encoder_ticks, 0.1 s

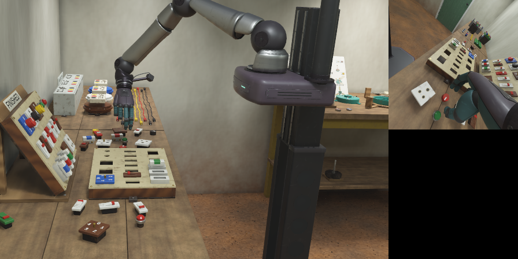R joints 44 74 13 63 18 68 -139, 503 -236 98, 1 1 -100, -1 100 1, 45, tips 14 16 124, 23 77 125, 6 77 125, -10 40 66, -21 39 60. Torso joints 848. Base. Camera 549 1355 559, -18 -94 -28, -98 17 6
2552,2895,2192,2768,2248,2822,463,45,14,16,124,23,77,125,6,77,125,-10,40,66,-21,39,60,848,0,0,2048

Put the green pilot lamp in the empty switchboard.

2556,2989,2180,2623,2234,2876,464,46,15,17,124,23,77,125,6,77,125,-10,40,66,-21,39,59,848,0,0,2048
